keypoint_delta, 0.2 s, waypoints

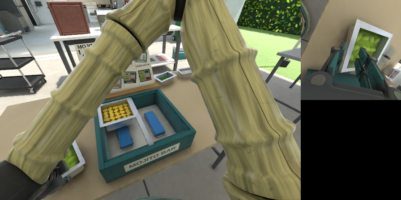R -305 454 159, -31 89 35, -59 -46 67, 33. Base. Head -8 39. Camera 537, 0 63 78, 100 0 0

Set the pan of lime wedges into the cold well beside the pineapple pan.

R494522507 B500500500 E501500
